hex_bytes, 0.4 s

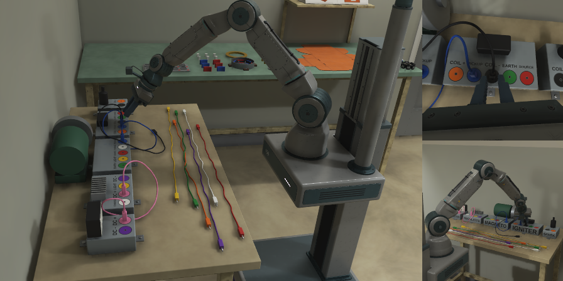R -282 689 1471, -58 81 -10, -31 -10 95, 19. Base. Camera 1580, 2 48 88, 100 -5 0

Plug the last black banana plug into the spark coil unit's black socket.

8068006277AE6644C1D3F800800800
